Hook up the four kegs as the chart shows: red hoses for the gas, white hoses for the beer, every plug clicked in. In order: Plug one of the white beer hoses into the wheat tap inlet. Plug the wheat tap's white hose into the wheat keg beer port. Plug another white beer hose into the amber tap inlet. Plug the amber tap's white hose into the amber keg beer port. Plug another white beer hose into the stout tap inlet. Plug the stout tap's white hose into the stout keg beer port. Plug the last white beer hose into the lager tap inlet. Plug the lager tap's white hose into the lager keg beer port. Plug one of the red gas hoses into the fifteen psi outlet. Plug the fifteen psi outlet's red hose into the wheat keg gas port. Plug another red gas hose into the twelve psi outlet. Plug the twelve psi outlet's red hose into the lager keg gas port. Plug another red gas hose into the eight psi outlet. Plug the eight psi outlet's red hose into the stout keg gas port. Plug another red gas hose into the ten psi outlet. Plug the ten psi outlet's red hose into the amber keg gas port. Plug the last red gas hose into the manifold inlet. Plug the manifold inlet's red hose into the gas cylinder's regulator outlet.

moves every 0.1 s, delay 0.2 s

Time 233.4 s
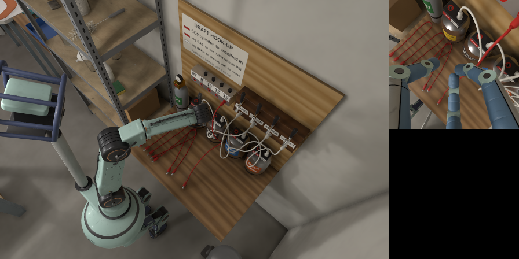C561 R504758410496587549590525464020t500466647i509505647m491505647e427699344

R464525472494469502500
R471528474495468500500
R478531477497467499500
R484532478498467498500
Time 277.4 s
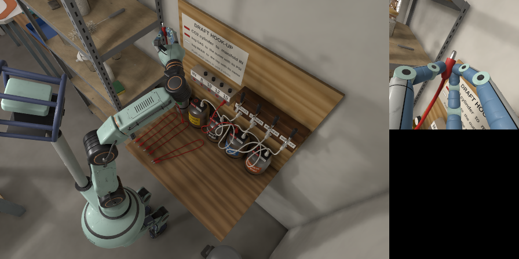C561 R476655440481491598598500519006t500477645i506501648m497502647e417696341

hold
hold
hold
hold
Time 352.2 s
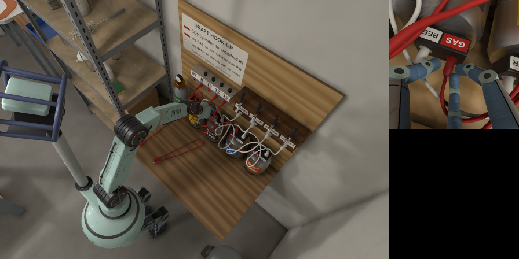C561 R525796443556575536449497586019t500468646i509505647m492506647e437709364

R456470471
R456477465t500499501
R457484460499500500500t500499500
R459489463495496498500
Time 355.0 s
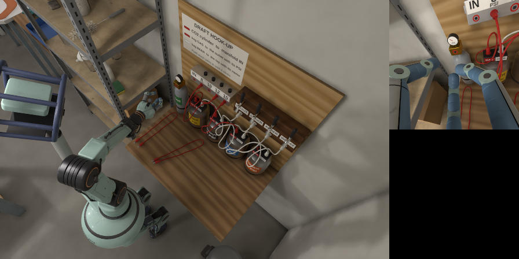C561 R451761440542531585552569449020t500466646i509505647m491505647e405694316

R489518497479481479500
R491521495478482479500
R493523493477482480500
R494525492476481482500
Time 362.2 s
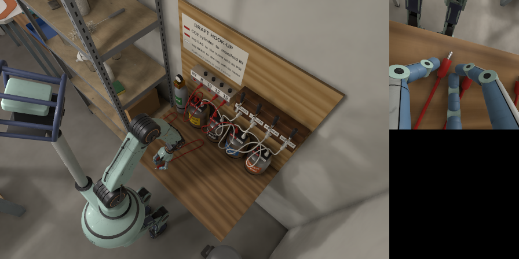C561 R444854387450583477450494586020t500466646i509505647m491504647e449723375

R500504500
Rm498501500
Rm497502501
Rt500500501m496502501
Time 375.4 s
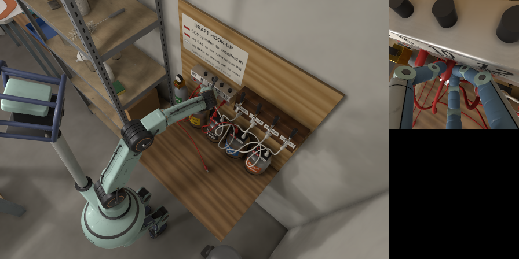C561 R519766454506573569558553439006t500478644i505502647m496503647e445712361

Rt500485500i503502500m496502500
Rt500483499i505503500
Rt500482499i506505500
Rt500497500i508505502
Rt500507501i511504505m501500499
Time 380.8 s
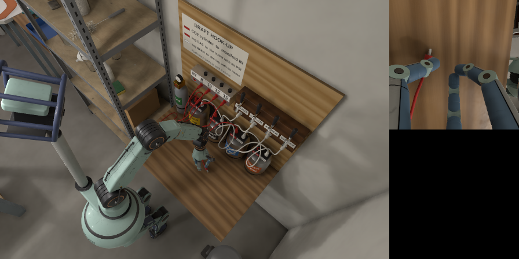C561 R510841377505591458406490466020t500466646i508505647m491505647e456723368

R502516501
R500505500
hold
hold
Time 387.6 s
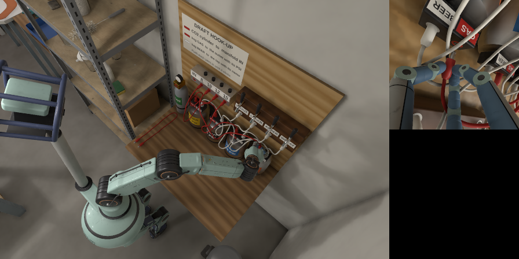C561 R583791387538558572412497548006t500477645i505501647m495503647e475731338

hold
R500500500
hold
hold
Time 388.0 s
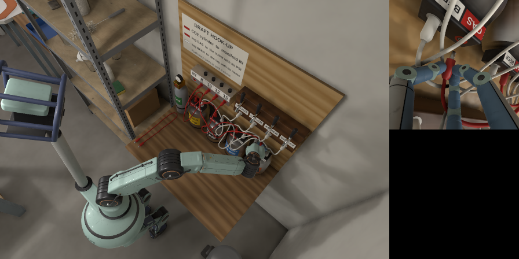C561 R585790389538557572412498548006t500478645i505501647m496503647e476733339

hold
hold
hold
hold
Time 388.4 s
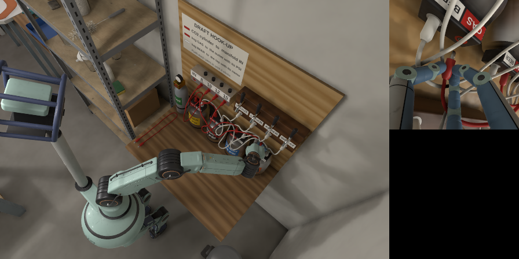C561 R585790389538557572412498548006t500478645i505501647m496503647e476733339

hold
hold
hold
R500504500500502503500
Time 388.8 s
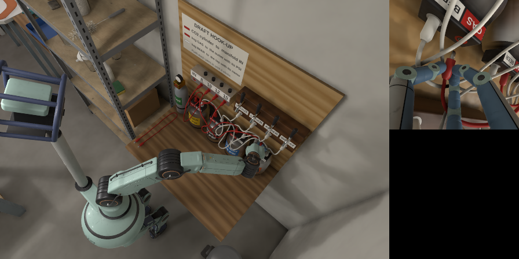C561 R585790389538557572412498548006t500478645i505501647m496503647e476733339

R500508500499504506500
R500510500499504507500
R501509500499503506500
R501508500499502504500t500526486i463481464m536479464
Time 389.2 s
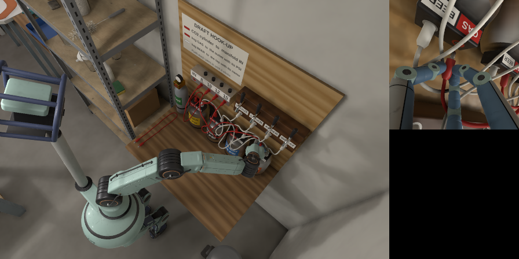C561 R585792389538560571415493551006t500478645i505501647m496503647e477733339

R500507501t500527484i463480462m536479462
R500506501t500528484i462480460m537478460
R500504500
R500503500
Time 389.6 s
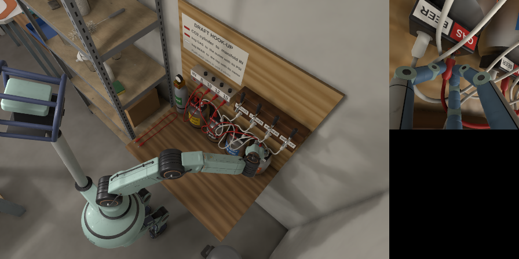C561 R585795389537562569416490554006t500478645i505501647m496503647e477734340

hold
hold
hold
hold
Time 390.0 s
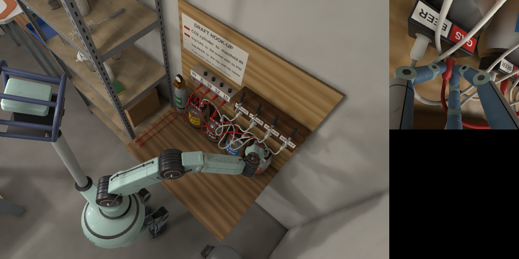C561 R585796389537562569416490554006t500478645i505501647m496503647e478734340

R501504500
R501507500
R501509500
R501511500
R501512501
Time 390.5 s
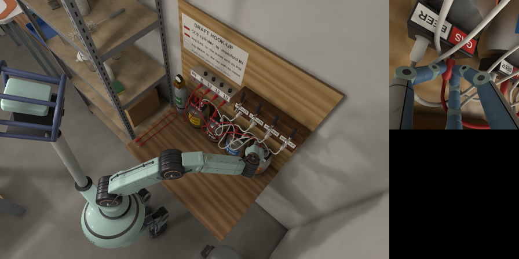C561 R585797389537562569416490554006t500478645i505501647m495503647e478735340

R501511500
R501512500
R502512500
R502512501
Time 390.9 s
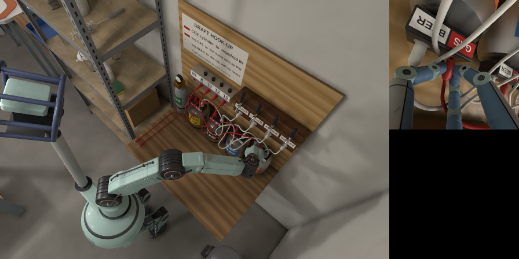C561 R585798389538561570416491554005t500479644i504502647m495503647e478735340

R501512501
hold
hold
hold
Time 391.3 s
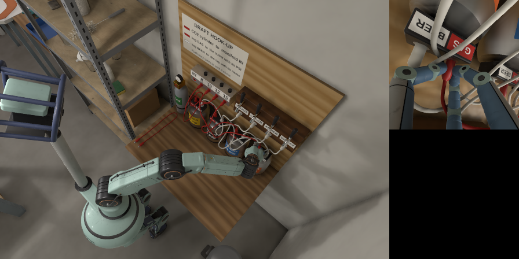C561 R585799389538561569416491554005t500479644i504502647m495503648e478735340

hold
R501506501
R501504501
R500503501
hold
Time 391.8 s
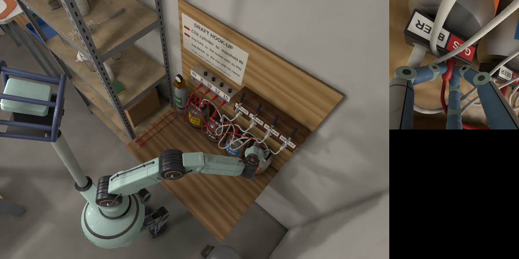C561 R585799389538561569416491554005t500479644i504502647m495503648e478736340

hold
Rt500492500i492496493m509494493
Rt500483499i505503499m497502499
Rt500484498m497502499
Rt500484500
Rt500494503i501502501
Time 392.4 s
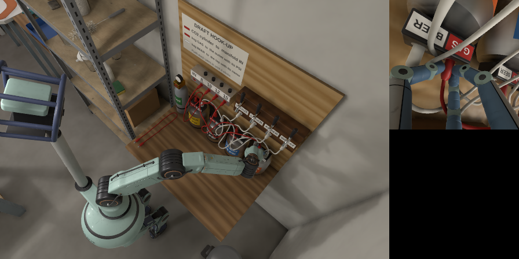C561 R584800389537562569416490554011t500473643i506501646m494503647e478736340

Rt500499504
Rt500501504
R502502500
Rm498500501
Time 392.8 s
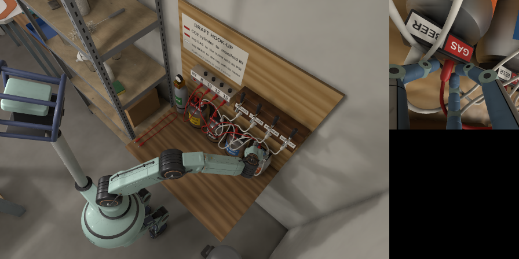C561 R584800389537562569416490554018t500467643i509505647m493505646e478736340

Rm497499501
hold
Rm497498500
R500500499
R496493491m498498499
R490484480m500499499
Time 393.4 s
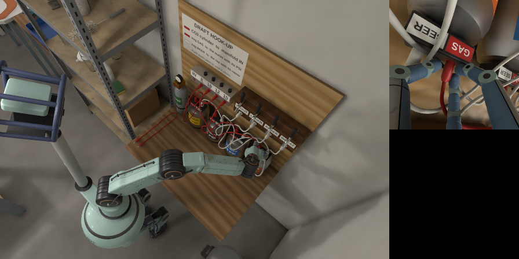C561 R585800389537562569416490554018t500470645i508505647m491505647e478736340

R484475467m502499498
R479468459m502500500
R476467455m501501501
R473469454t500499501
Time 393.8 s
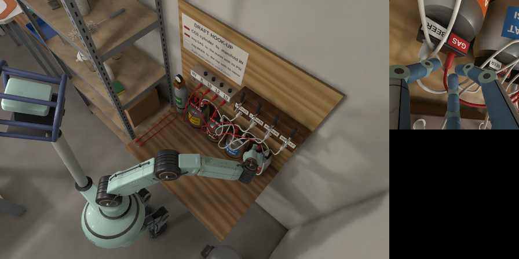C561 R580792379537562569416490554019t500467646i508505647m491504646e474729337

R467475454
R462483455
R460490462501504500500
R461495471503509499500
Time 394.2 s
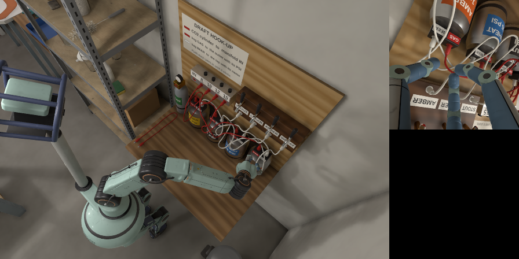C561 R567780359538561569416490554020t500466647i508505647m491505647e463717330

R464501485505516498500
R469509495506523498500
R471515501506526499500
R471518502506526500500
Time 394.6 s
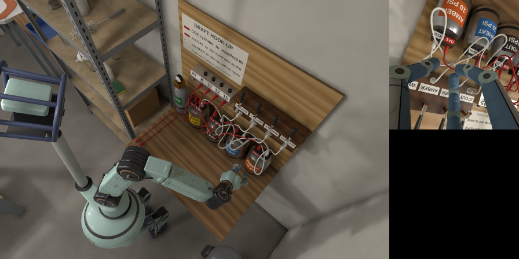C561 R551779349552556565428488568020t500466647i508505647m491505647e447705329

R473518502506525501500
R475519502506524502500
R476520504506522503500
R476521505506521505500
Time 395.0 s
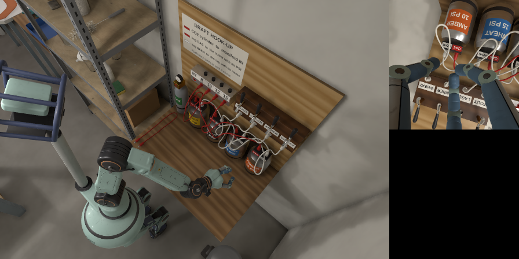C561 R540786349573551545458481589020t500466647i508505647m491505647e431699335

R476521506505520507500
R474522508504518510500
R469525512503516513500
R466527516501513516500
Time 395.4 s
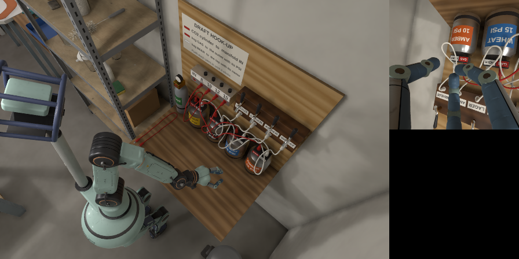C561 R529796351580555525489472595020t500466647i508505647m491505647e422697338

R459529523500508521500
R456527528499502523500
R454525530497496523500
R453524532495492522500
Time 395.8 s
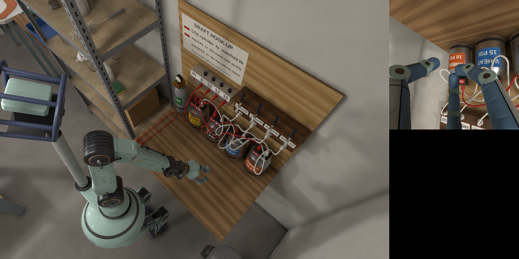C561 R512808358566574514512472595020t500466647i509505647m491505647e416696339

R451523534493488521500
R452521535493486520500
R452519535492485519500
R451518536492484519500
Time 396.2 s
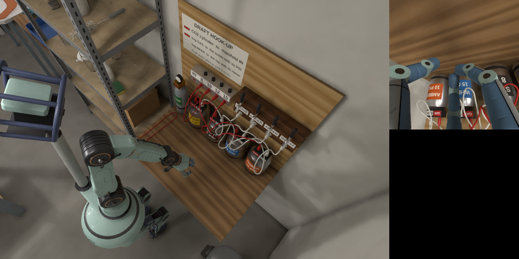C561 R491819371538591513506483598020t500466647i509505647m491505647e415695339

R452518536491483518500
R453517535492483517500
R453517535492483517500
R454516535492483517500
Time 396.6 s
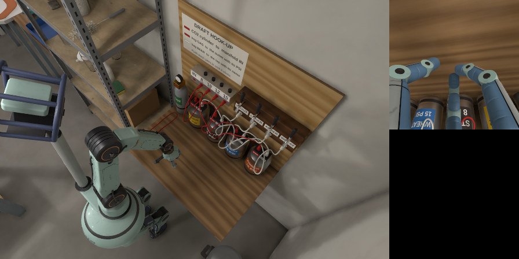C561 R469827385511599506485496599020t500466647i509505647m491505647e419697344

R454515536492483516500
R453514537492483516500
R454514536492483517500
R454514536493484517500
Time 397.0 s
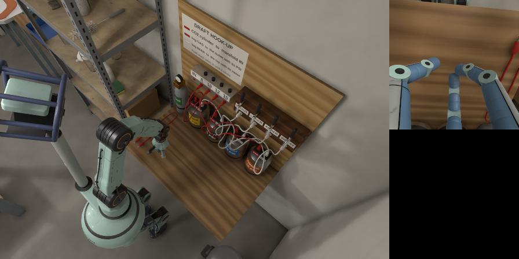C561 R447833400487599492461502592020t500466647i509505647m491505647e425702357

R454514536493484517500
R456513535494485516500
R459516533495486515500
R465521527496488513500
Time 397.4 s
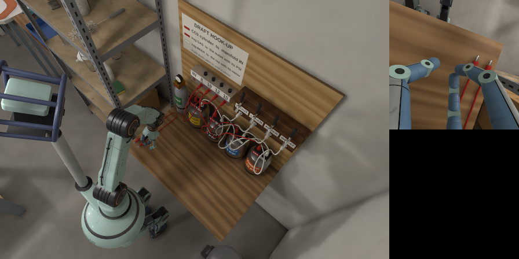C561 R426838414468591475439501579020t500466647i509505647m491505647e428712375

R479526517498493509500
R494527507
R501517502
R502507500500500500500
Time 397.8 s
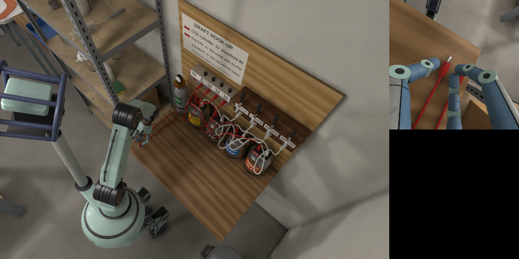C561 R413847423458584464429494570020t500466647i508505647m491505647e427725392

hold
hold
hold
hold
R498505503500501500500
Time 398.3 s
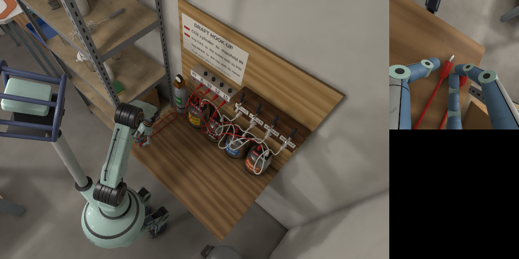C561 R413850423458583464429494570020t500466647i508505647m491505647e428728394

R496511506
R497513505500501500500
R499512501
R500509500
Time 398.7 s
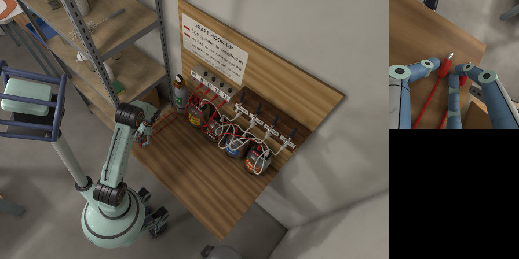C561 R412853425458583465429494570020t500466647i508505647m491505647e428730396

R500507500
hold
R500502500
Rt500499500m498501501
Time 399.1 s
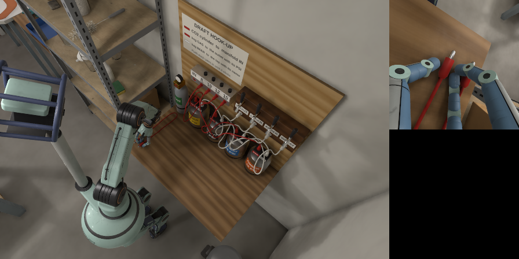C561 R412856425458583465430494571019t500467647i508505647m492505646e428733398

Rm497501501
Rt500505500i495497500m504497500
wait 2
Rt500505500
Rt500505500
Rt500505500
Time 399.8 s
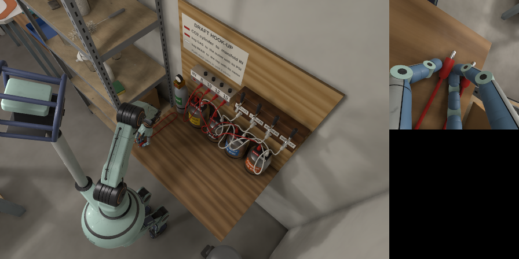C561 R412856425458583465430494571013t500470647i507503648m495503647e428733398

Rt500501500
Rt500509496i485493491m512493492
Rt500518492i475487481m522487483
Rt500523489i469484473m529484475
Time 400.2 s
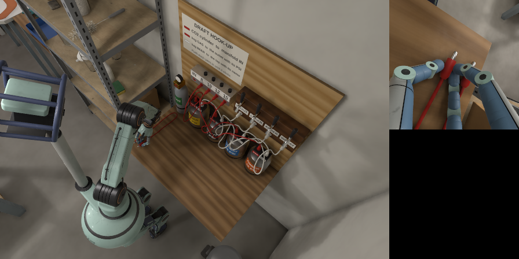C561 R412856425458583465430494571011t500473647i507503648m495503647e428733398

hold
hold
R503488503t500528485i464481464m534481466
R506474506501500500500t500529484i462481462m535480464
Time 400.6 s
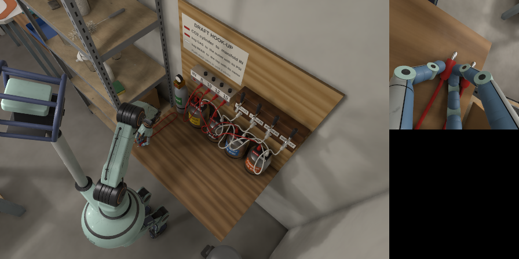C561 R412856425458583465430494571007t500476645i506501647m496502646e428733398

R510460508502500501500t500524488i467483470m531483472
R513452510503500503500t500520490i470485475m527485476
R515447511506500505500t500521489i469484472m529484474
R517445511508499506500t500525487i466482468m532482469
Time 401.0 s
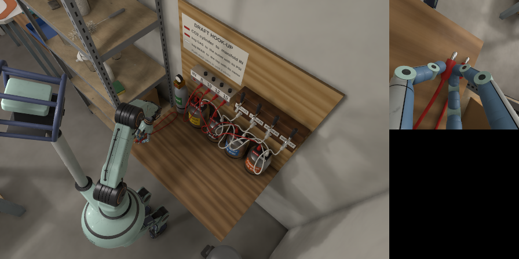C561 R415846427457584466430493571006t500477645i505501647m496502646e428727393

R519443512510499507500t500527485i463481463m535481465
R519445513511499507500t500529484i462480461m536480463
R520447514511499507500
R520445515512500507500
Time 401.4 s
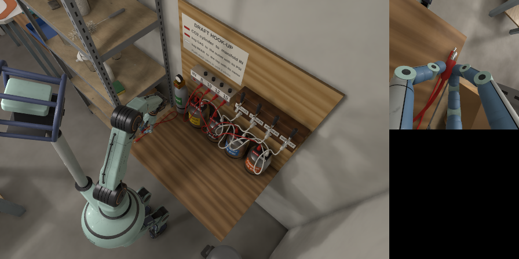C561 R422823433450583476431479569006t500477645i505501647m496502646e429717382

R521445516513501507500
R521446515513502508500t500528484
R520445514512504510500
R520446513511506511500
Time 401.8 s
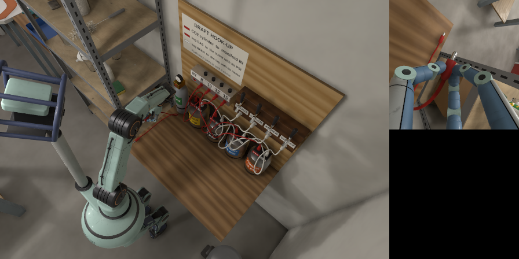C561 R430799439443581491434460563006t500477645i505501647m496502646e430712374

R520445511509510513500
R518445508506514516500
R516445503502518519500
R513449498498520521500
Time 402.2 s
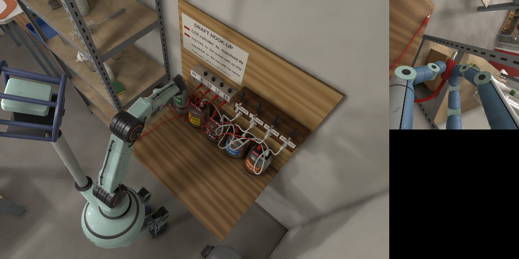C561 R438775446431572510447441561006t500477645i505501647m496502646e434711370

R509450494495521524500
R505452492492520526500
R501453490490518528500
R498454489489516529500
